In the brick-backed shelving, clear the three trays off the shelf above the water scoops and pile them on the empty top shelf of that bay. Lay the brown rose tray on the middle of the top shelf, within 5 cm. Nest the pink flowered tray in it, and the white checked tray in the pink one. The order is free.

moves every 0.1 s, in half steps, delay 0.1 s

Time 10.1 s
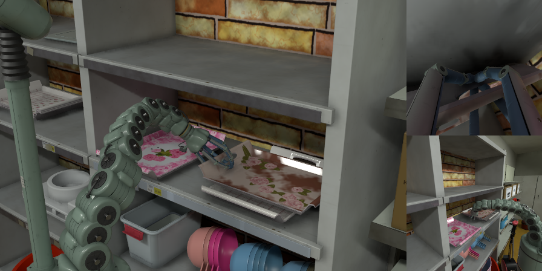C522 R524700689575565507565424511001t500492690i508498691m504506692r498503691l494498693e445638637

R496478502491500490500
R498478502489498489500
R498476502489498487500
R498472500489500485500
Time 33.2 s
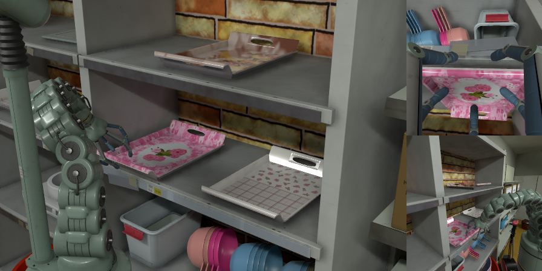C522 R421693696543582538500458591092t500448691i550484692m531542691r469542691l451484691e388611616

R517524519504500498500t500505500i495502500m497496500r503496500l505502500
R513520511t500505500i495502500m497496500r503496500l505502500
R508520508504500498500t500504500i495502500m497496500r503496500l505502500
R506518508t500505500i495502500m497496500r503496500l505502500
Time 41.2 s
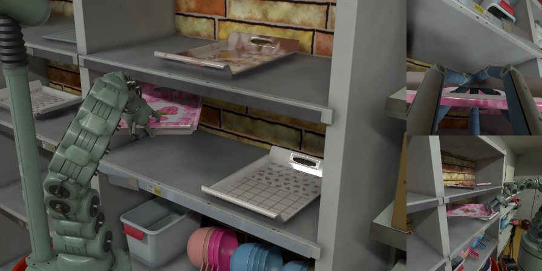C522 R454652656514568572442446562000t500491690i510497691m504505692r499502690l494498692e443592550

R487454403512472499500i460515476m478467477e538556400
R481458403512470499500t501526487i459515476m478467477e535554412
R471462405512470499500t501526487i460515476m478467477e515540419
R465464410512468499500t501526487i460515476m479467477e502524428
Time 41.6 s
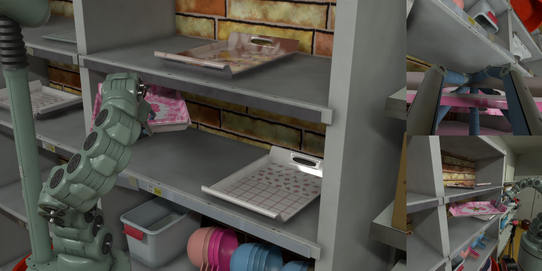C522 R450644635499568573430447548000t500491690i510497691m504506692r499502690l494498692e451602529

R455468418510466501500t501526487i459515476m479467477
R446472427510464503500t501526487i459515476m479467477
R441472441508462504500t501526487i459515475m479467477
R440476457506464504500t501526487i459515475m479467477l542513473
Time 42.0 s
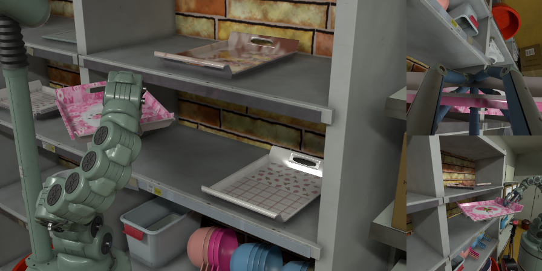C522 R439638619482569571419449530000t500491690i510497691m504505692r499502690l494498692e453606517

R440482473506468504500t501526487i459515475m479467477l542513473
R449482481508472506500t501526487i459515475m479467477l542513473
R463484488508480508500t501526487i459515475m479467477l542513473
R478490495508488508500t501526487i459515475m479467477l542513473
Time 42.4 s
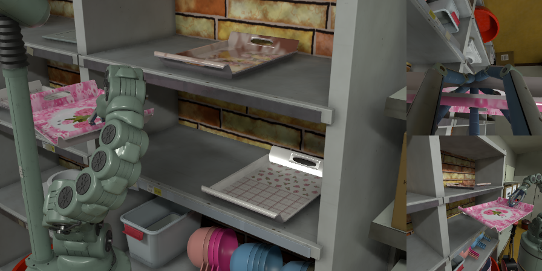C522 R428636613470571564414451514000t500491690i510497691m504506692r499502690l494498692e457605517

R490492499t501526487i459515475m479467477l542513473e498504502
Rt501526487i459515475m479467477l542512473e496508496
Rt501526487i459515475m480467477l542512473e496510494
R500492498511500513500t501526487i459515475m480466477l542512473e498508494
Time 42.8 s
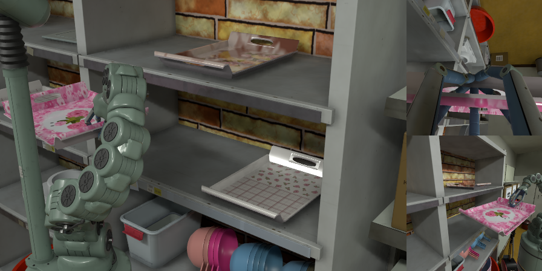C522 R425635612467571562413451509000t500491691i510497691m504506692r499502690l494498692e458604519

R500492498t501526487i459515475m480466477l542512473e498510496
R502494498511502511500t501526487i459515475m480466478l542512473
Rt501526487i459515475m480466478l542512473
Rt501526487i459515475m480466477l542512473
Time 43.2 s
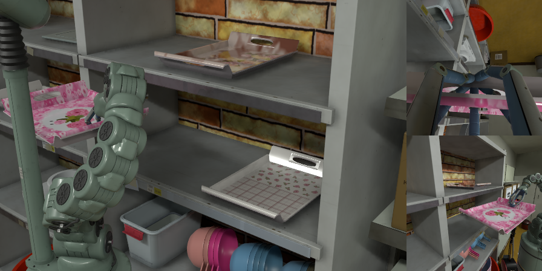C522 R425635613465570562414449509000t500491691i510497691m504506692r499502690l494498692e456604518

R500494498509500512500t501526487i459515475m480466477l542512473
R502492498509500514500t501526487i459515475m480466477l542512473
R502492498511500513500t501526487i459515475m480466478l542512474
R500486498511500511500t501526487i459515475m480466478l542512474e508496500
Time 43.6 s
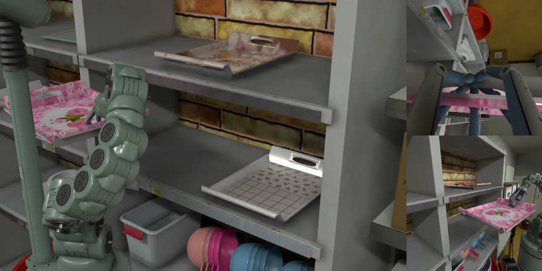C522 R424635612464569562416447510000t500491691i510497691m504506692r499502690l494498692e456605518

R500474498t501526487i459515475m480466478l542512474e506478500
R502460500511500511500t501526487i459515475m480466478l542512474e510470501
R504450498t501526487i459515475m480466478l542512474e514468499
R502440496t501526487i459515475m480466478l542512474e512460499
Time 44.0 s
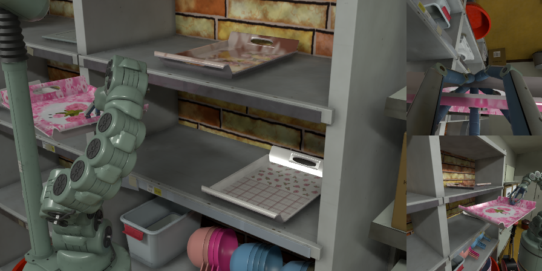C522 R424629613462570561416446510000t500491691i510497691m504506692r499501690l494498692e456599518

R500446496t501526487i459515475m480466478l542512474e514466499
R502460498t501526487i459515475m480466478l542512474e514478497
R504462498t501526487i459515475m480466478l542512474e514478497
R502460498t501526487i459515475m480466478l542512474e514474497
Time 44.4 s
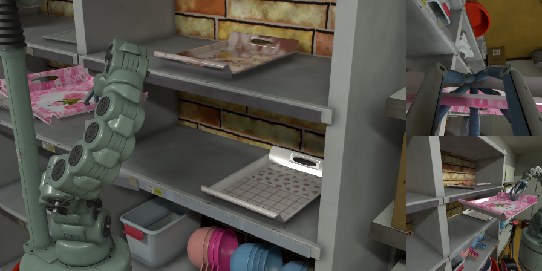C522 R424620612462570561416446509000t500491691i510497691m504506692r499501690l494498692e455590518

R502454498t501526487i459515475m480466478l542512474e516470499
R502452498t501526487i459515475m480466478l542512474e514468499
R502454498t501526487i459516475m481466478l541512474e514470499
R502458496t501526487i459516475m481466478l541512474e514474497
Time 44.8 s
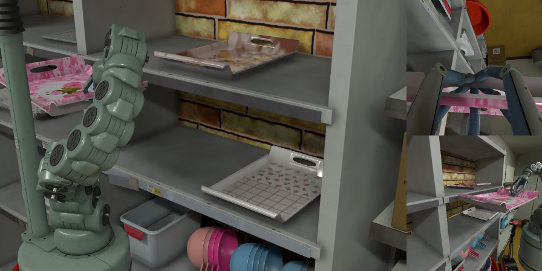C522 R424611613462570561416446509000t500491691i510497691m504506692r499501690l494498692e455581519

R502456496t501526487i459516475m481466478l541512474e514472497
R502454498t501526487i459516475m481466478l541512474e514470499
R502456498t501526487i459516474m481466478l541512474e516472499
R502464498t501526487i459516474m481466478l541512474e516480497
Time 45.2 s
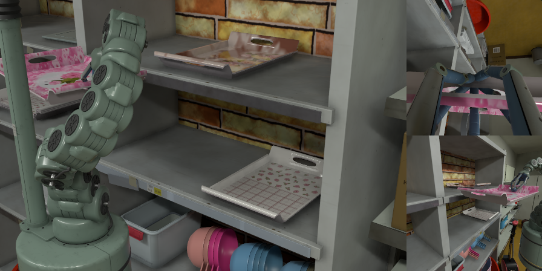C522 R424603613462570561416446510000t500491691i510497691m504506692r499501690l494498692e455573518

R502476496t501526487i459516474m481466478l541512474e516490495
Rt501526487i459516474m481466478l541512474e516502497
Rt501526487i459516474m481466478l541512474e514510499
Rt501526487i459516474m481466478l541512474e514510501
